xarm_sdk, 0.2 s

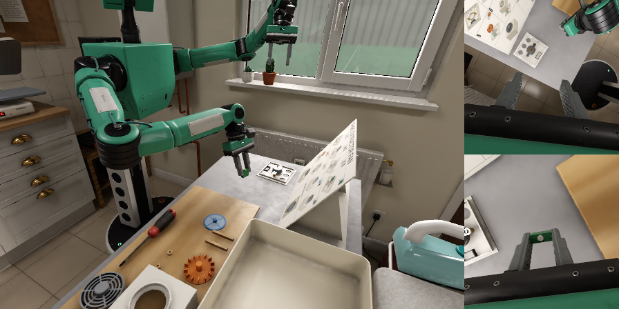R 629 -193 80, 31 -15 -94, -46 -89 -1, 29. L 673 53 433, 6 -37 -93, -98 -19 1, 56. Base. Camera 810 -886 525, -28 84 -47, 94 33 3
right.set_servo_cartesian([628.5, -192.8, 80.3, -179.1, -20.1, -27.6])
right.set_gripper_position(223)
left.set_servo_cartesian([673.3, 52.7, 433.2, 179.6, -21.8, -79.1])
left.set_gripper_position(430)
base.move(0.0, 0.0, 0.0)

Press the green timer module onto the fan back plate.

right.set_servo_cartesian([643.9, -146.1, 80.2, -179.1, -20.0, -22.5])
right.set_gripper_position(0)
left.set_servo_cartesian([673.2, 52.8, 433.4, 179.7, -21.8, -79.1])
